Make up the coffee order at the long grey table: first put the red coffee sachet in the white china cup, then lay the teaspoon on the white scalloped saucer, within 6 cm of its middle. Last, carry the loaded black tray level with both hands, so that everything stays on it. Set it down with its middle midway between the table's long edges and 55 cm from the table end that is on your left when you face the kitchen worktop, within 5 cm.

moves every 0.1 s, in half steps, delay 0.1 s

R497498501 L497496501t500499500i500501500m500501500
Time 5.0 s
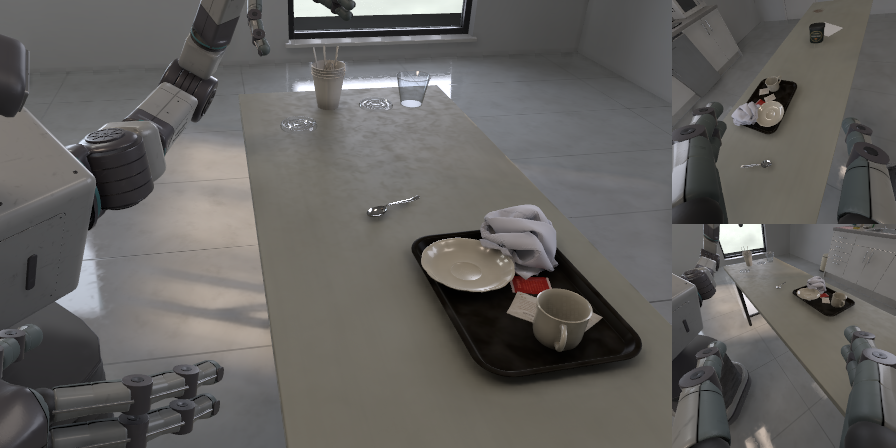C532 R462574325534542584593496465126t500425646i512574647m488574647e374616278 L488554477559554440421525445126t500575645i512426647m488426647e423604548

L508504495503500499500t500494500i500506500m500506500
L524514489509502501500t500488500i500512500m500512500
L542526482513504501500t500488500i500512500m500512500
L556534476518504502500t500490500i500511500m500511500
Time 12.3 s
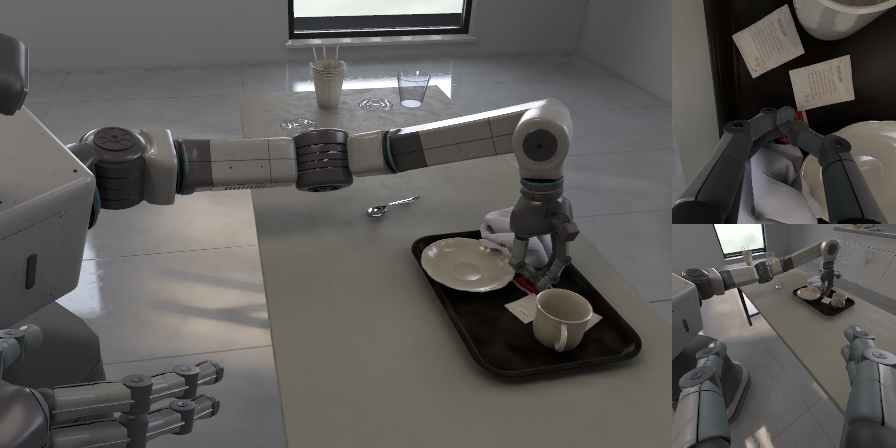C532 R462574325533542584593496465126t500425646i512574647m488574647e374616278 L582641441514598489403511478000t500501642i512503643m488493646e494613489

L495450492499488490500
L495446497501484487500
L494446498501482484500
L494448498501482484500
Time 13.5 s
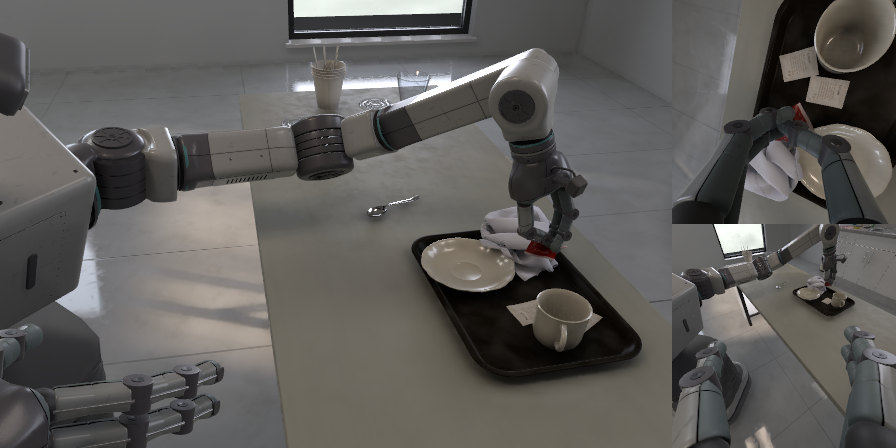C532 R462574325533542584593496465126t500425646i512574647m488574647e374616278 L581622440534594496415529457000t500501642i512503643m488495646e493608492

hold
L497496498
L496492483496496502500
L494486465492492505500
L494480446490488505500
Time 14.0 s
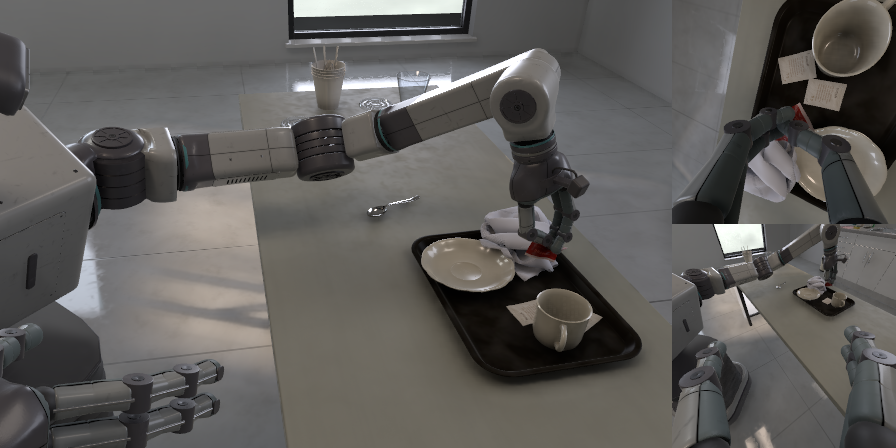C532 R462573325533542584593496465126t500425646i512574647m488574647e374616278 L581621436532594494415526454000t500501642i512503643m488495646e494608490

L493478436490486505500
L493486422492490505500
L492498416496496502500
L493508419497498501500
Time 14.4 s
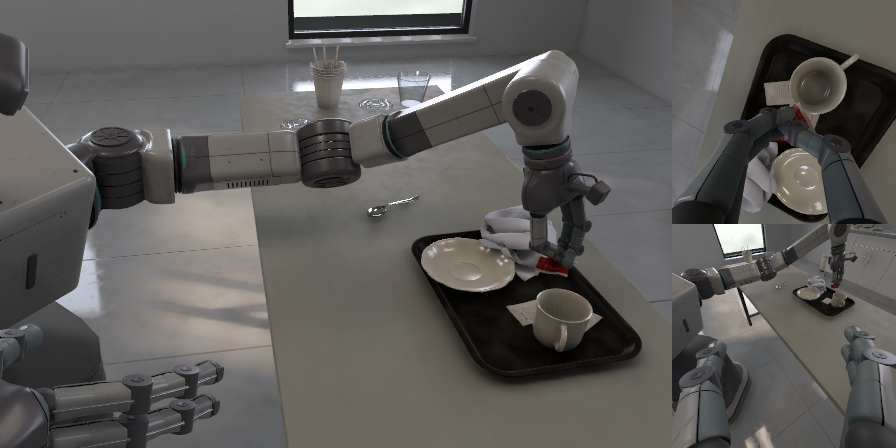C532 R462574325533542584593496465126t500425646i512574647m488574647e374616278 L580619423530595491418521447000t500501642i512503643m488495645e496606482

L494518432
L496530459
L496538488
L497536501
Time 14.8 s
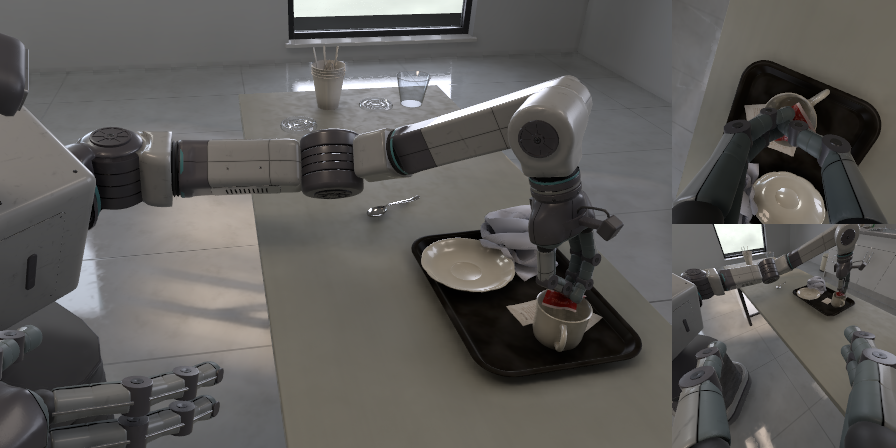C532 R462574325533542584593496465126t500425646i512574647m488574647e374616278 L580625412530595491418521446000t500501642i512503643m488495645e497608474

L497526501
L497514501
hold
hold
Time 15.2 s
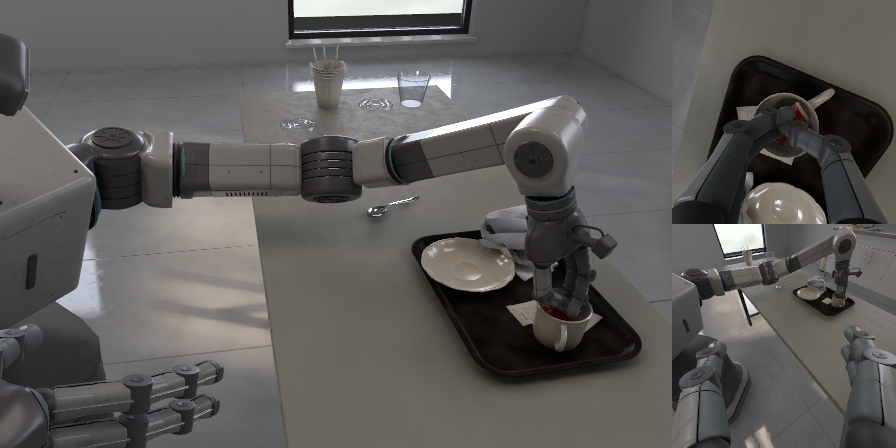C532 R462574325533542584593496465126t500425646i512574647m488574647e374616278 L580629411530595491418520446000t500500642i512503643m488495645e497610475

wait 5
Lt500483489i500511493m500516491
L497498501t500495496i500500498m500507496
Lt500509502i500488502m500495500
Lt500514503i500485503m500491501
Lt500514504m500490502
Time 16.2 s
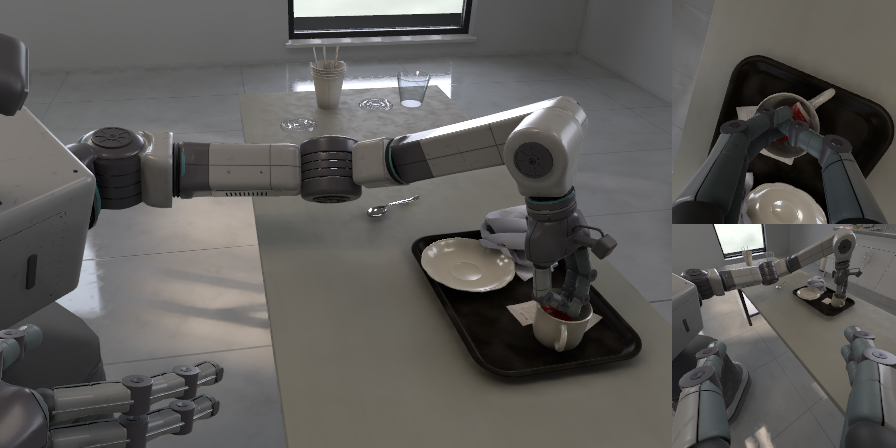C532 R462574325533542584593496465126t500425646i512574647m488574647e374616278 L580629412530595491418520446000t500502642i512500643m488495645e497610475

Lt500510503i500490503m500494502
hold
Lt500501500
L497496501
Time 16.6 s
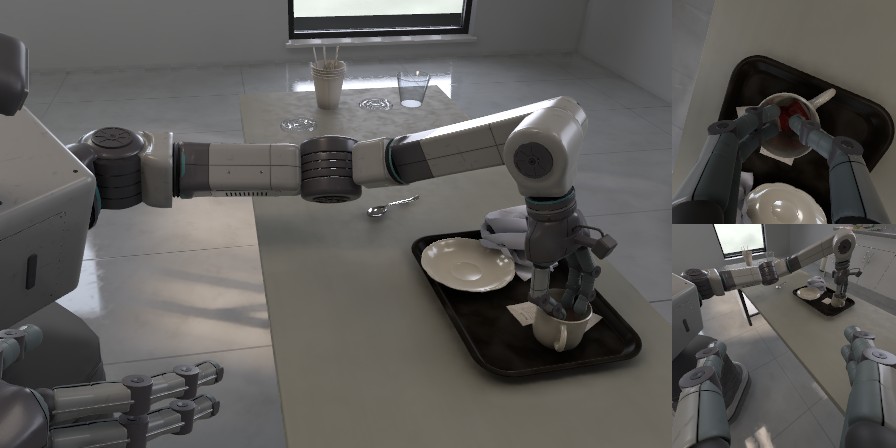C532 R462574325533542584593496465126t500425646i512574647m488574647e374616278 L580629412530595491418520446011t500515645i512487647m488486647e497610475

hold
hold
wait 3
L497488501t500501501
L497474501
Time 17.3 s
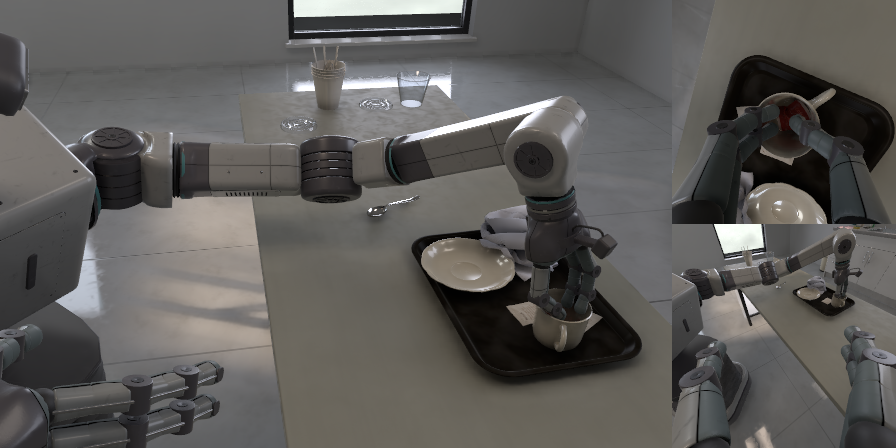C532 R462574325533542584593496465126t500425646i512574647m488574647e374616278 L580629412530595491418520446011t500515645i512487647m488486647e497610475

L495458504
L495448508501502498500t500499500
L489456524504506498500
L481478547505510496500
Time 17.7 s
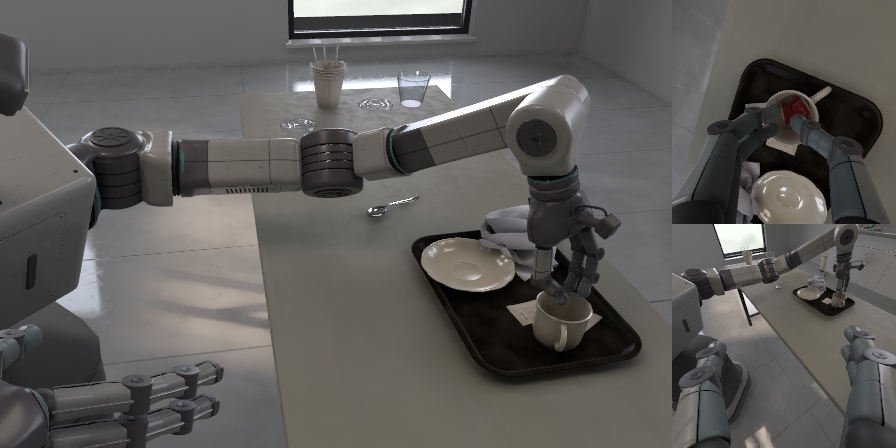C532 R462574325533542584593496465126t500425646i512574647m488574647e374616278 L580621413530595491418521447011t500515646i512487647m488486647e497607474

L477500561506512494500
L479506562506512494500
L483502549505512496500e492518535
L486502536504508498500
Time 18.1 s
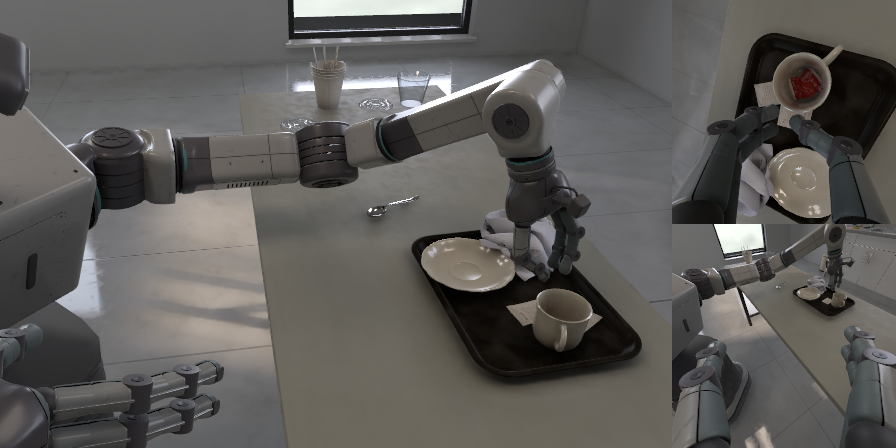C532 R462573325534542584593496465126t500425646i512574647m488574647e374616278 L576621426533594492414527456011t500515646i512487647m488486647e495609488

L490502522503506499500
L494496513
hold
hold
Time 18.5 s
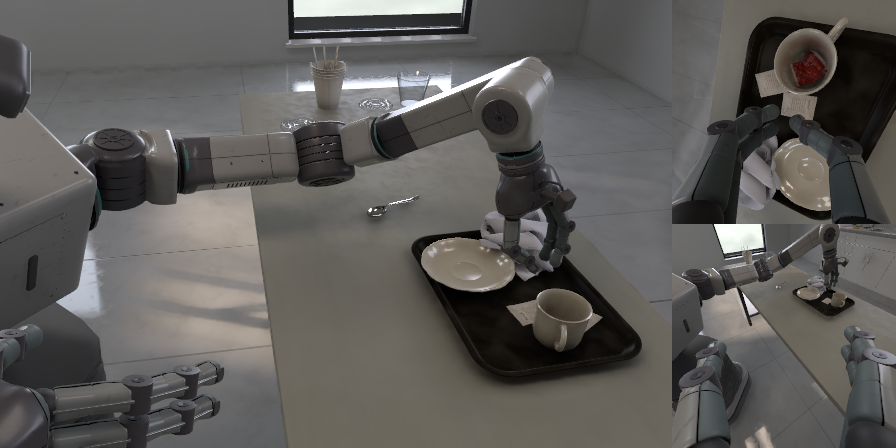C532 R462573325533542584593496465126t500425646i512574647m488574647e374616278 L575622429533594492413528459011t500515646i512487647m488486647e494610490

hold
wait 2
L496496500
hold
hold
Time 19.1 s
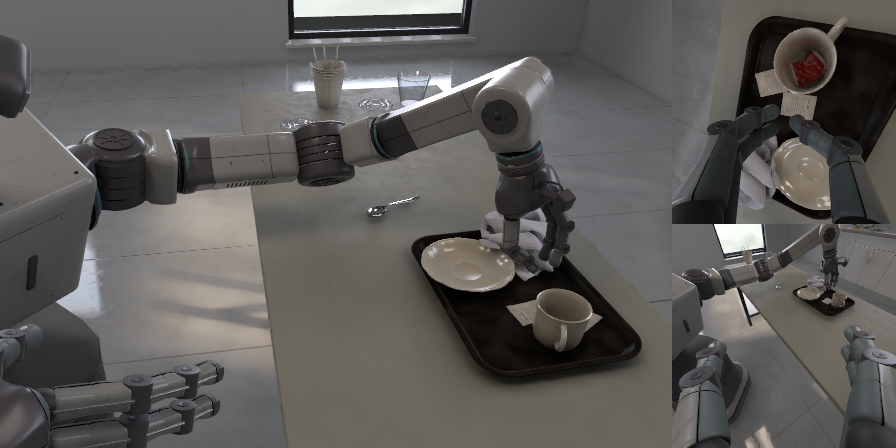C532 R462574325533542584593496465126t500425646i512574647m488574647e374616278 L574622429533594493413527459011t500515646i512487647m488486647e494610490

hold
L498512499497502501500
L499528497493504503500
L499542497492504505500
L499546497491504506500
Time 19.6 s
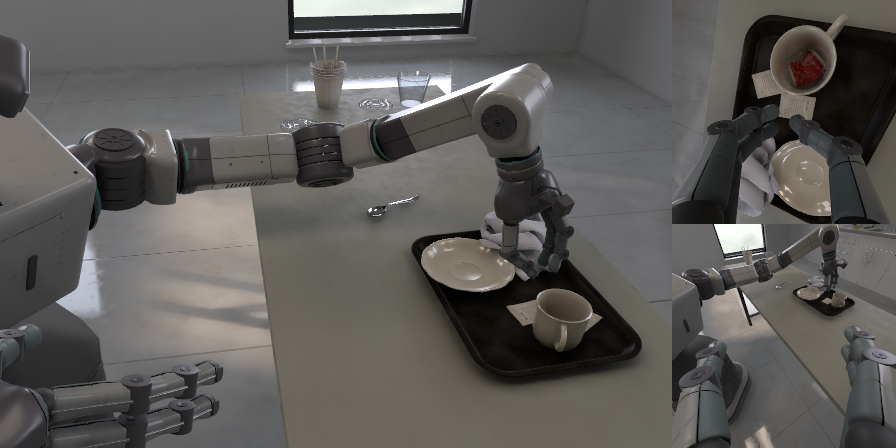C532 R462574325533542584593496465126t500425646i512574647m488574647e374616278 L575626428532594489412525460011t500515646i512487647m488486647e493613492

L498548496491506506500
L499546497492506505500
L499538497
L498532499
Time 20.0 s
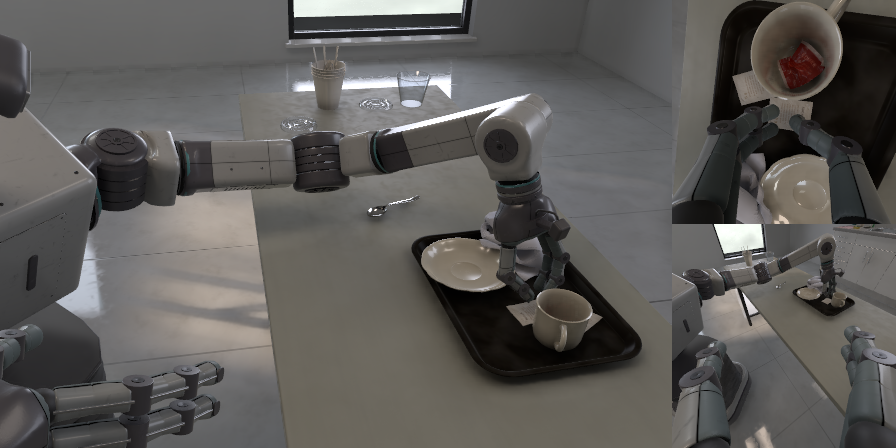C532 R462574325533542584593496465126t500425646i512574647m488574647e374616278 L575635427528595484410520461011t500515646i512487647m488486647e492616494

L496524500
L494518501
L497508501500494500500t500501500
L499506502500486500500
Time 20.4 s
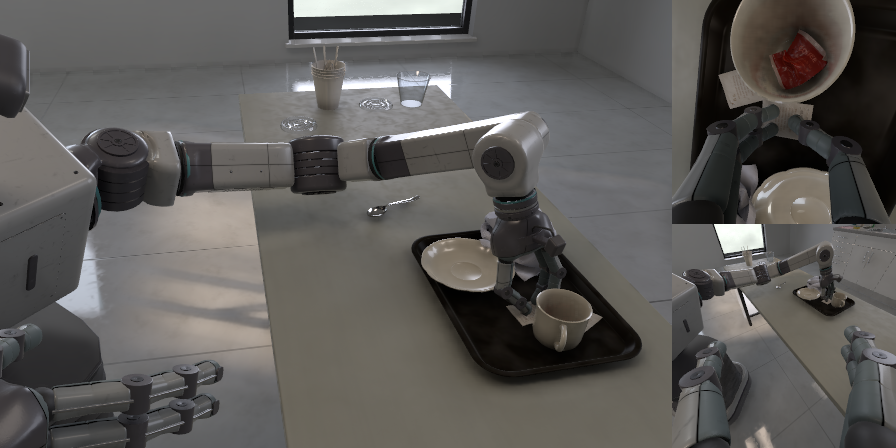C532 R462573325534542584593496465126t500425646i512574647m488574647e374616278 L575641427528594483410520461009t500512645i512487647m488486647e491618495

L498506503500478500500t500503501
L497506505500470500500t500504501m500500499
L497506505502464501500
L497504505502460501500t500505502
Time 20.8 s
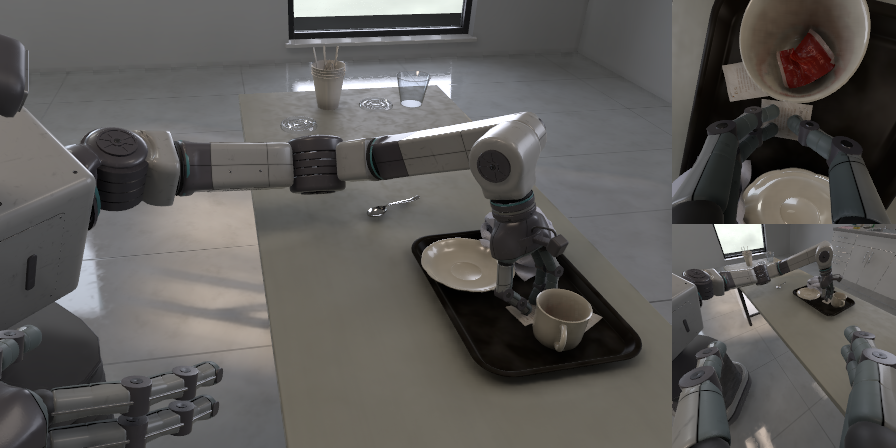C532 R462574325533542584593497465126t500425646i512574647m488574647e374616278 L574641428530594486416519449009t500512644i512487647m488486647e491618495

L497504505502460501500
L497504505502460501500t500505503
L497504505503460499500t500505503
L497506505501460498500t500505502
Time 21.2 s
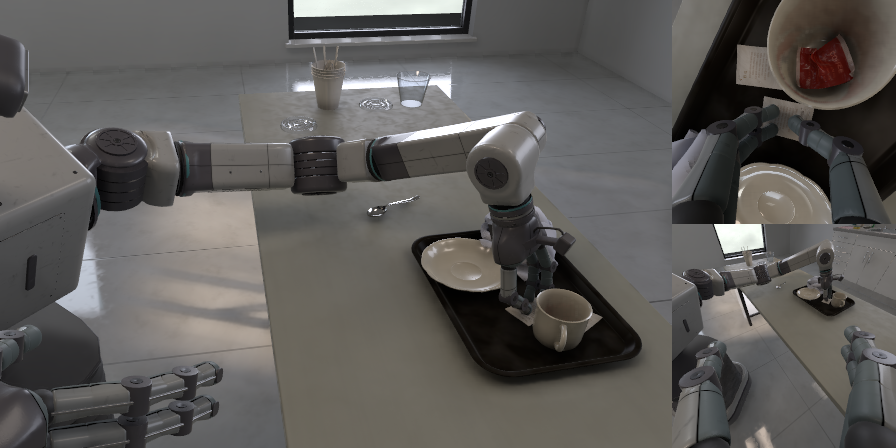C532 R462574325533542584593496465126t500425646i512574647m488574647e374616278 L574641428532595495433519428010t500513645i512487647m488486646e492618494

L497506505500466500500t500505502
L497508505502474501500t500505502
L498506503502486501500t500505502
hold
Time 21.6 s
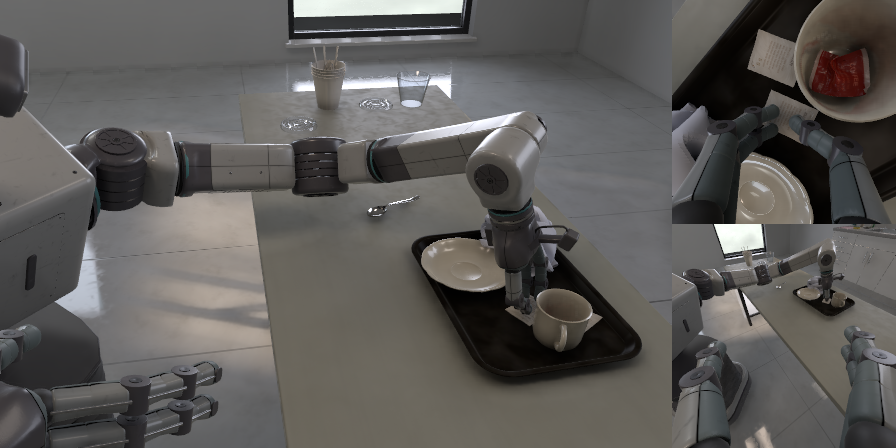C532 R462574325533542584593496465126t500425646i512574647m488574647e374616278 L574641429532595503453519414010t500514645i512487647m488486646e493617491

hold
L498492503
L498476503502498501500t500506502
L493454503496494500500
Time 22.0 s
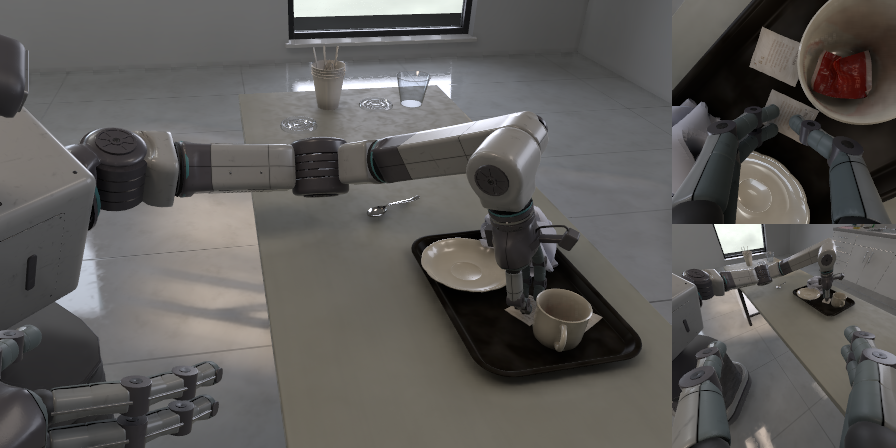C532 R462574325533542584593496465126t500425646i512574647m488574647e374616278 L574640429532595503454518413012t500515646i512487647m488486646e493617491

L487436506489490498500t500499500
L478430512482486495500t500496499
L471432519479480496500
L459452545481474497500t500497499
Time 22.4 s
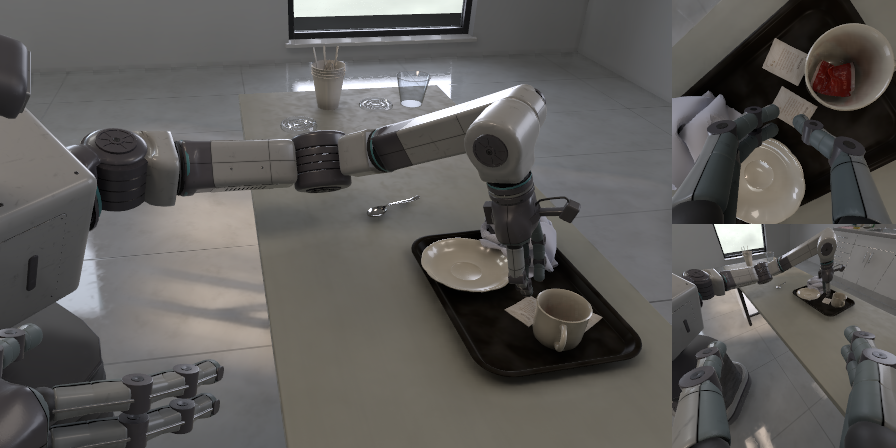C532 R462573325534542584593496465126t500425646i512574647m488574647e374616278 L571628431534594497461511409013t500517647i512487647m488486646e492614495

L447472571485468497500
L442486586491464496500
L441486591492464497500
L443488589492464497500
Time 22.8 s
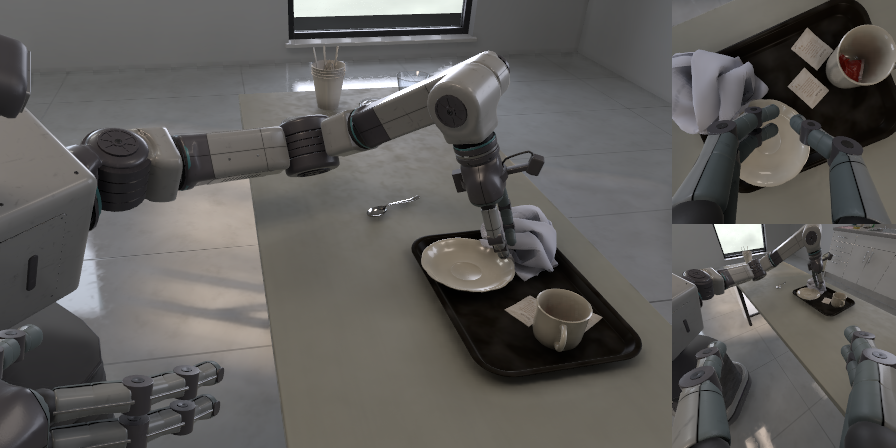C532 R462574325533542584593496465126t500425646i512574647m488574647e374616278 L562623443537593496480503402011t500515646i512487647m488486646e485613508

L441488591492464497500
L440490590494464498500
L443492589493464500500
L444500587492464502500
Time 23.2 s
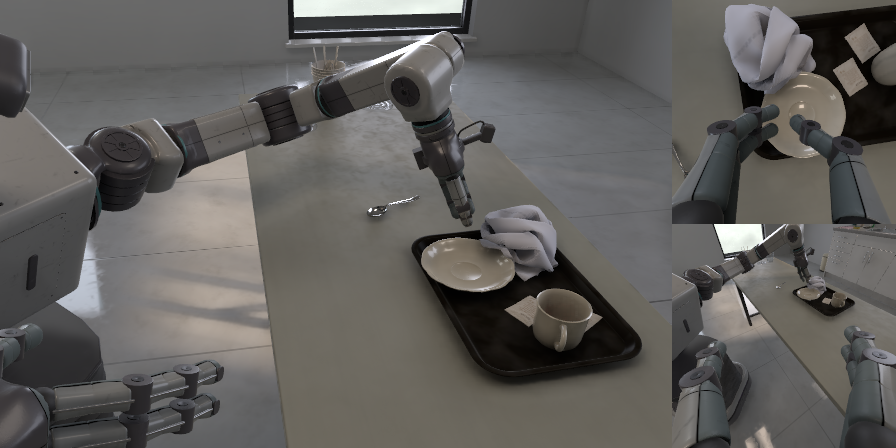C532 R462573325533542584593496465126t500425646i512574647m488574647e374616278 L551621462540592501506498400011t500515646i512487647m488486646e470605527

L444506587492464502500
L445508586493464503500
L446508584493464503500e419458529
L448508581493466503500e427472522
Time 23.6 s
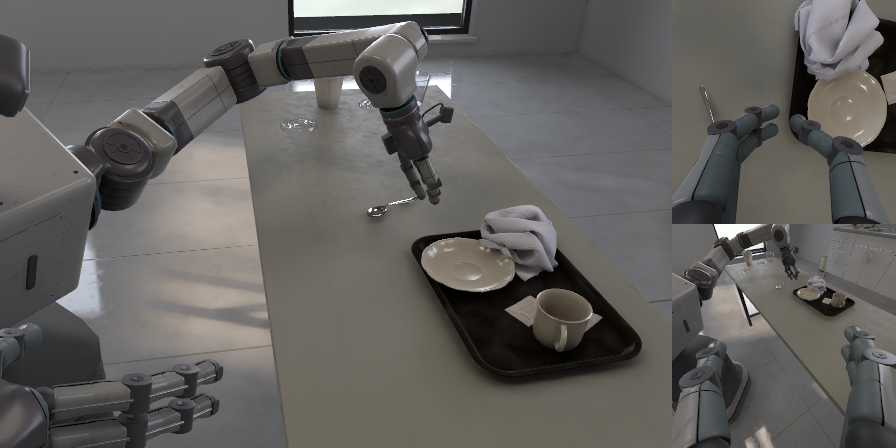C532 R462573325533542584593496465126t500425646i512574647m488574647e374616278 L539623480538592506532493406011t500515646i512487647m488486646e448589539

L450508577493468503500e430476517
L456506569495472504500e444482509
L462504559496474502500
L470502543498480503500
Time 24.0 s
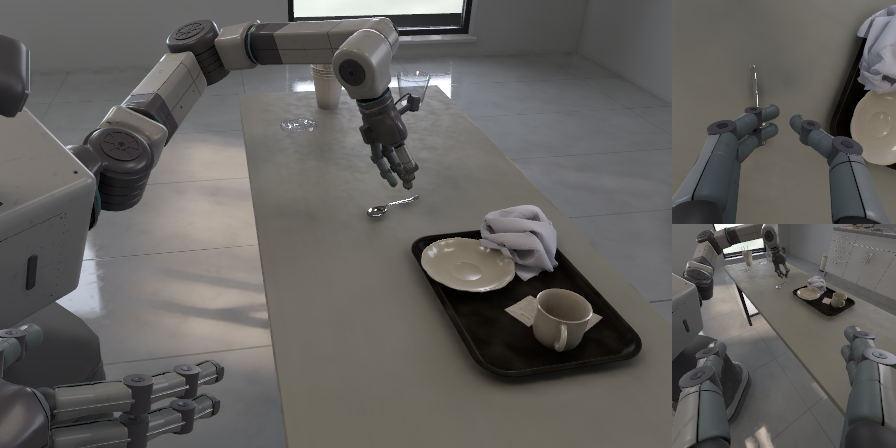C532 R462574325533542584593496465126t500425646i512574647m488574647e374617278 L529625498534594510555489417011t500515646i512487647m488486646e429582543

L479500529499486502500
L486500517
L493498507500498500500
hold
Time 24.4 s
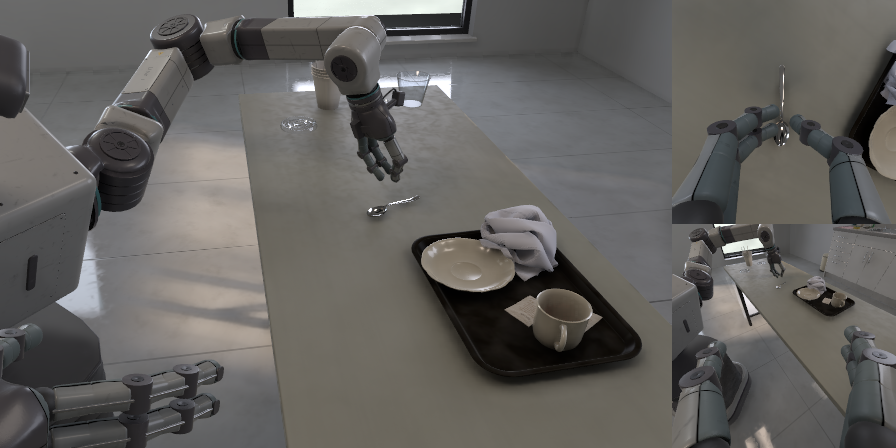C532 R462573325533542584593496465126t500425646i512574647m488574647e374616278 L525626503532594512562489422011t500515646i512487647m488486646e425581544

L497496501
hold
hold
L500504500498498506500t500502500i500497500m500497501
L503512499497498515500t500503500i500496500
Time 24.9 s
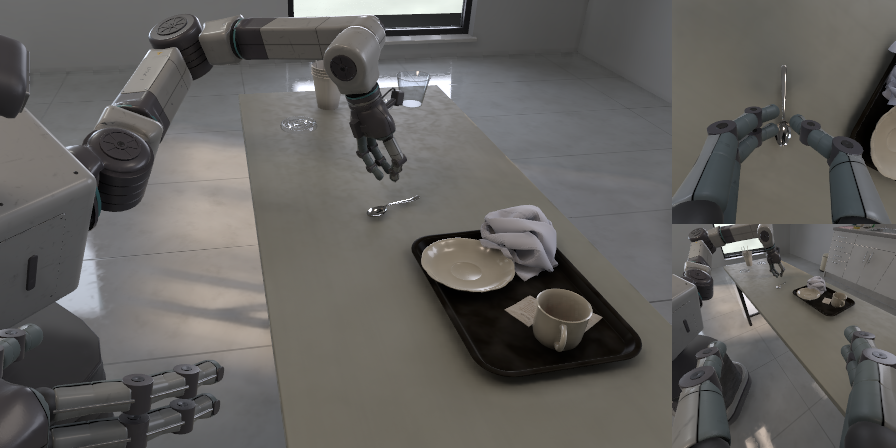C532 R462574325533542584593496465126t500425646i512574647m488574647e374617278 L525626504532594512562489422011t500515646i512487647m488486646e425581544

L506520499496498521500
L507522500496498524500m500498500
L507524500495498526500
L507526500494498527500
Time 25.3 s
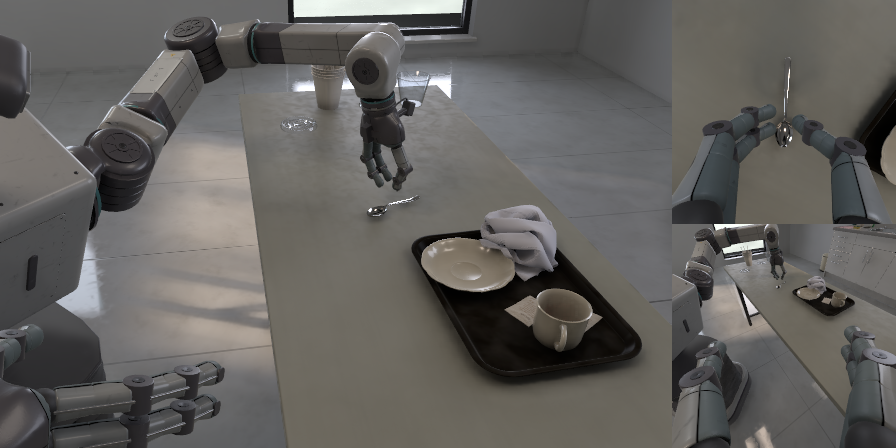C532 R462574325533542584593497465126t500425646i512574647m488574647e374617278 L526631504516598510565497424017t500518646i512483647m488483647e432582543

L507524500494498527500
L507524500496500524500
L504528500498500518500
L500534500498500511500
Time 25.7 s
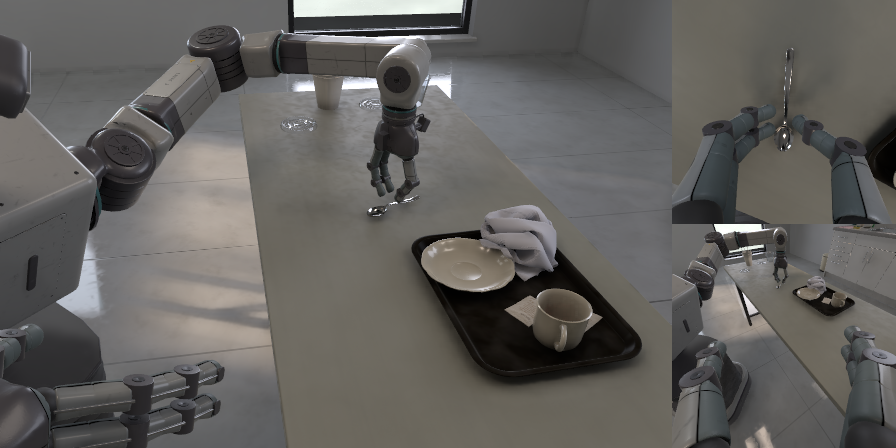C532 R462574325533542584593496465126t500425646i512574647m488574647e374617278 L528637504498600507565506424018t500518646i512483647m488483647e442585540

L497530501
L497522501
L496510500
Lt500501500
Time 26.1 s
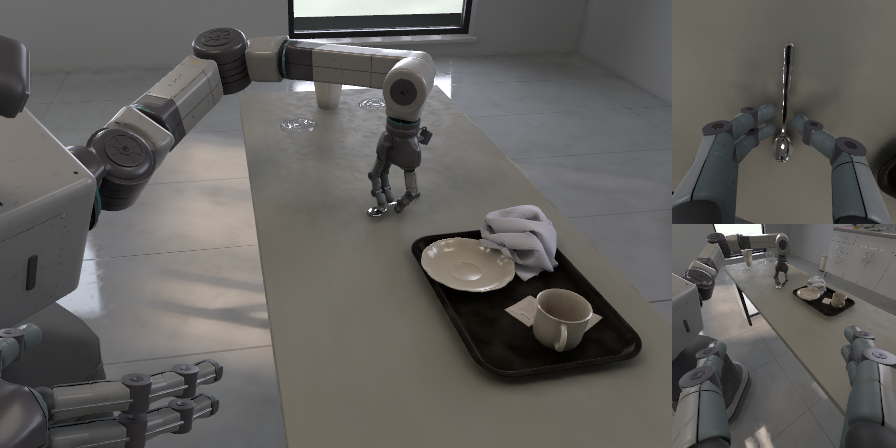C532 R462573325534542584593496465126t500425646i512574647m488574647e374616278 L528642504496600505565507424017t500517645i512483647m488483647e444586540

L497508501
hold
Lt500500501i500503500m500503500
R497496501 L496504502t500498501i500505500m500506500
L496502502i500505500
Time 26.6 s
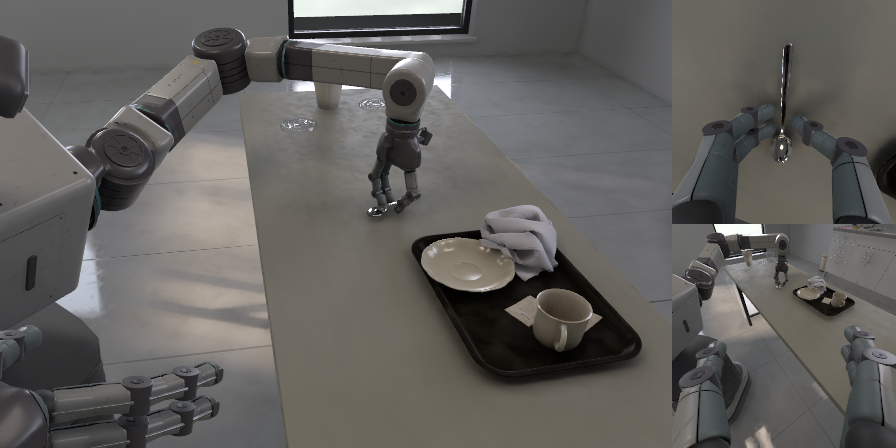C532 R462574325533542584593496465126t500425646i512574647m488574647e374617278 L528642503496600505565506424015t500516644i512484647m488484647e444586540

Lt500497501i500506500m500506500
L494502501t500496501i500506500m500506500
Lt500496500i500506500m500506500
Lt500495500i500506500m500506500
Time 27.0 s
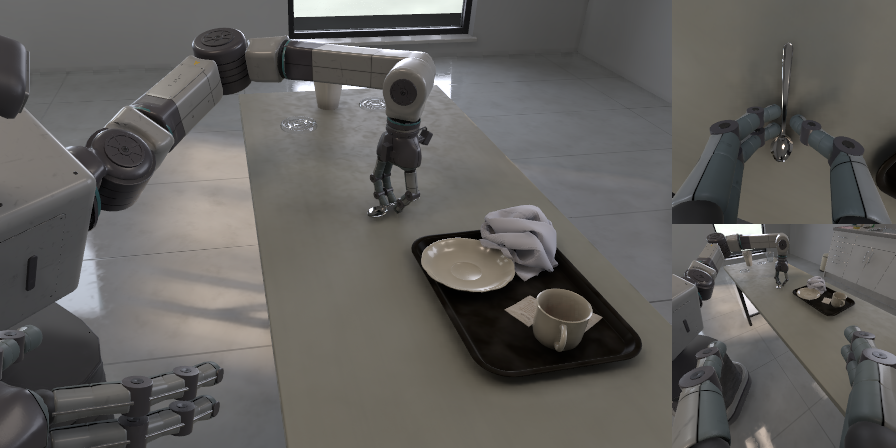C532 R462574325533542584593496465126t500425646i512574647m488574647e374617278 L528642503496600505565507424006t500514646i512491647m488491647e444586540

Lt500495500
Lt500497499i500502499m500502499
Lt500494497i500504497m500504497
L496504502
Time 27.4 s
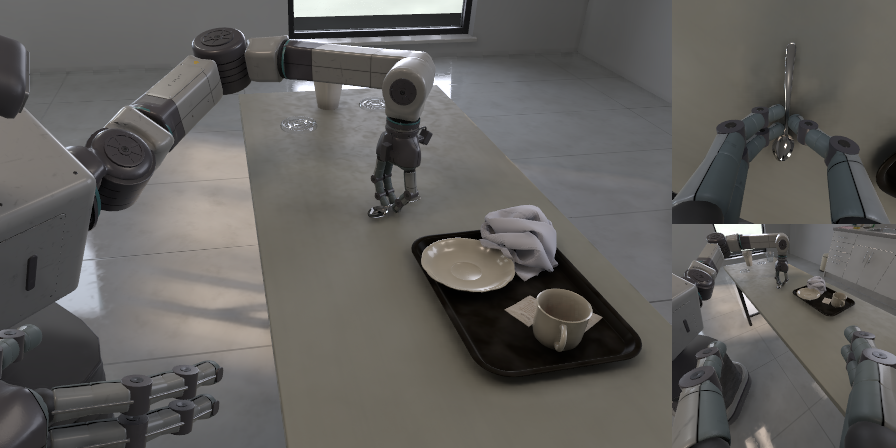C532 R462574325533542584593496465126t500425646i512574647m488574647e374617278 L528642503496600505565507424002t500513646i512493647m488494647e444586540

Lt500493498i500506498m500505498
L496500502
L496494502e513512499
L496486502
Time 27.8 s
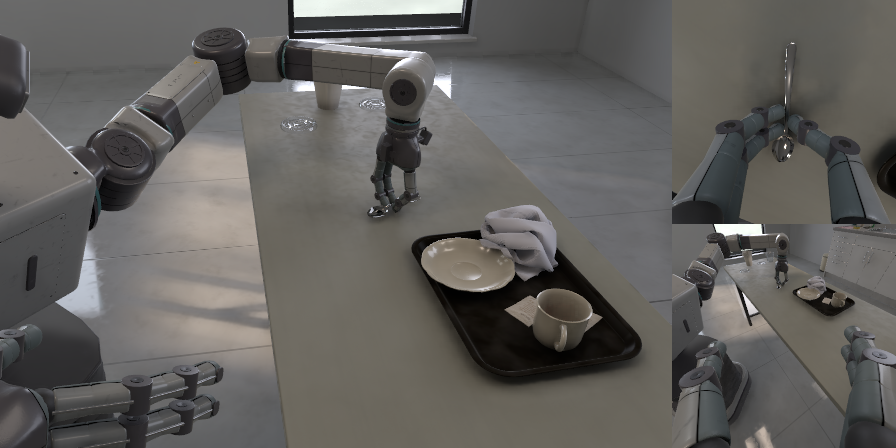C532 R462574325533542584593496465126t500425646i512574647m488574647e374616278 L528642504495600505565507424001t500512646i512493647m488494647e444586540

L497474501
L497464501
L498458499
L498458499
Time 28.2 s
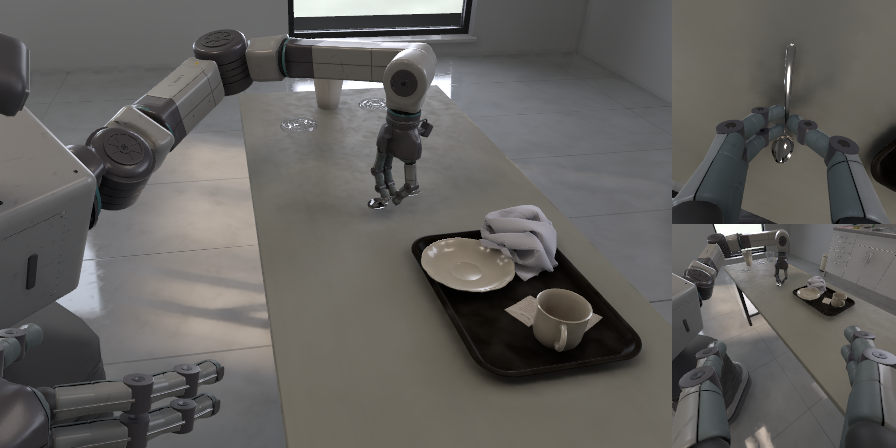C532 R462574325533542584593496465126t500425646i512574647m488574647e374616278 L528636504495600506565507424001t500512646i512493647m488494647e445586540

L496462500
L496470500
L497480501
L498488499
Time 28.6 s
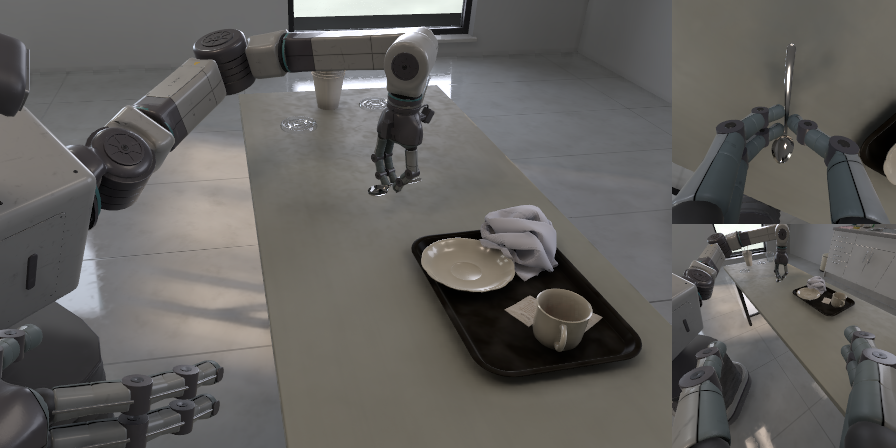C532 R462574325533542584593496465126t500425646i512574647m488574647e374616278 L528630504495600506565507424001t500512646i512493647m488494647e445586539

hold
L497496501
L497496501
hold
L497496498
L501496491501504498500
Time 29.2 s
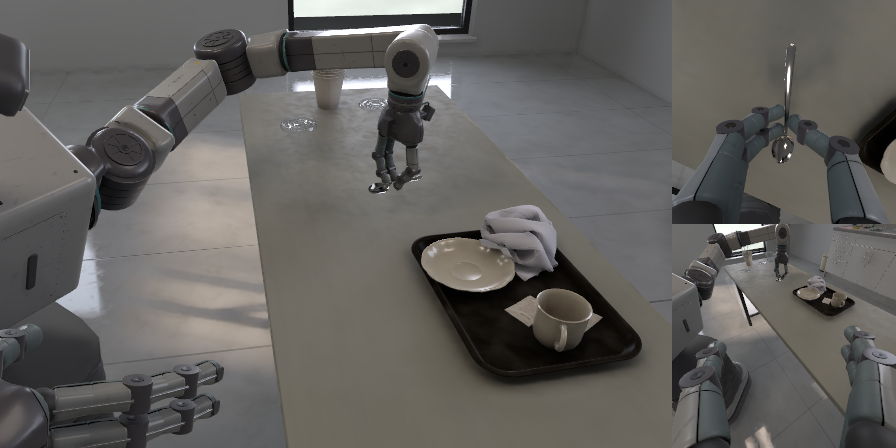C532 R462574325533542584593496465126t500425646i512574647m488574647e374616278 L528630504495600506565507424001t500512646i512493647m488494647e446586539

L505494482500510496500
L507492474501516491500
L511490469501520491500
L512490463502524489500
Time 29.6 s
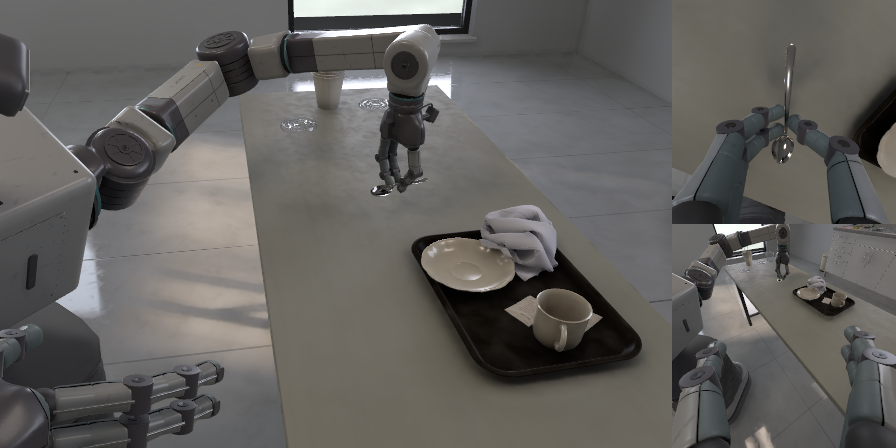C532 R462574325533542584593496465126t500425646i512574647m488574647e374616278 L530629500500600507559506419001t500512646i512493647m488494647e447587539

L515490458501526487500
L516490453500530486500
L518488450500532486500e534528488
L519488448501532484500
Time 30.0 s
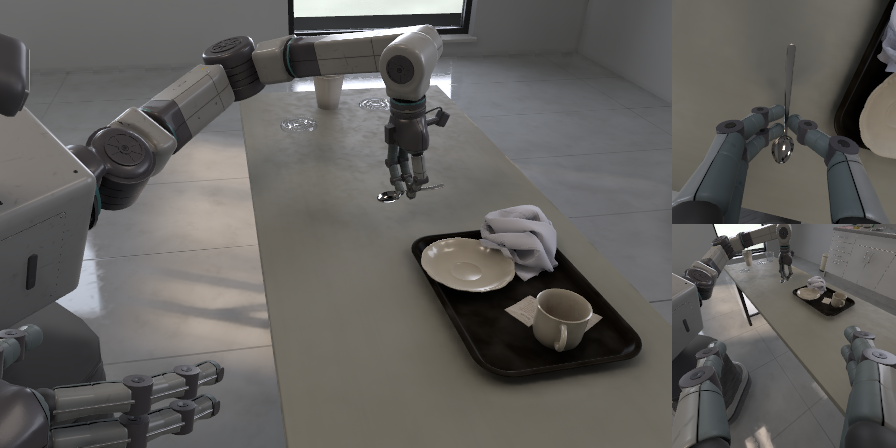C532 R462574325533542584593496465126t500425646i512574647m488574647e374616278 L534628490511599506539501408001t500512646i512493647m488494647e451590538

L521488449503532485500
L521488449501534487500
L520490446502534489500
L522496448504534498500
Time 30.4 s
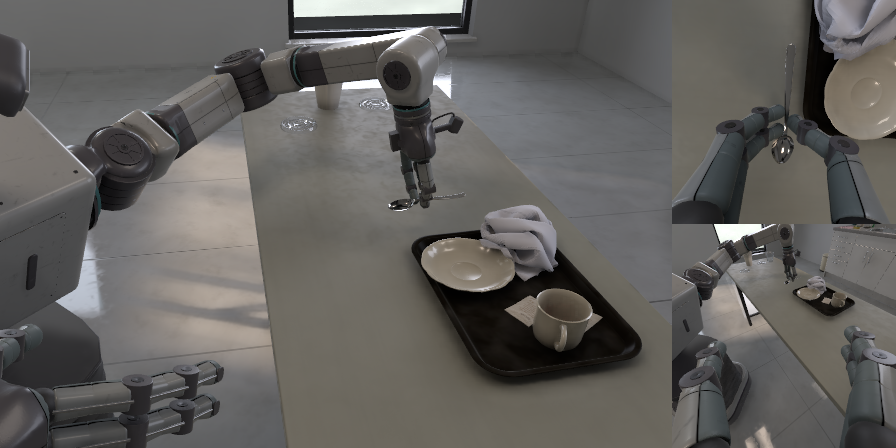C532 R462574325533542584593496465126t500425646i512574647m488574647e374616278 L540626479521598503516500401001t500512646i512493647m488494647e457595535

L523500446506534506500
L525504447507532512500
L524502449507532512500
L523502446506532513500
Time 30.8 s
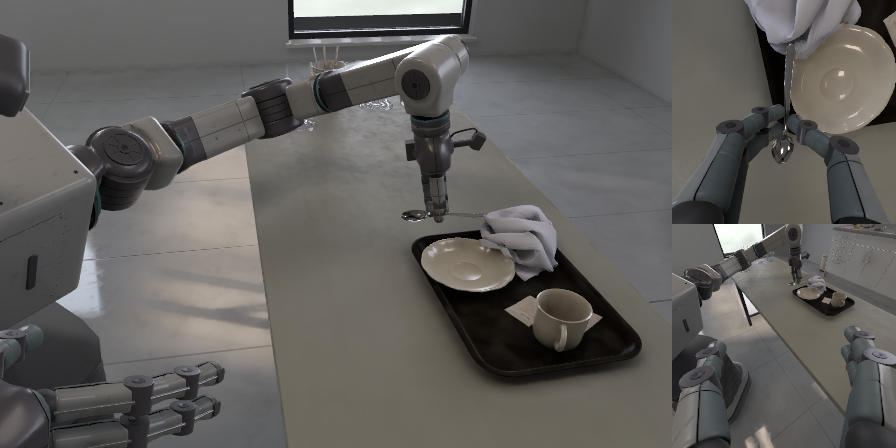C532 R462574325533542584593497465126t500425646i512574647m488574647e374616278 L545627468515599503492504400001t500512646i512493647m488494647e472608524

L521502445506532513500e562522430
L520504446509530513500e551488440
L519500453508530510500e541476448
L517506459506526509500e533490452
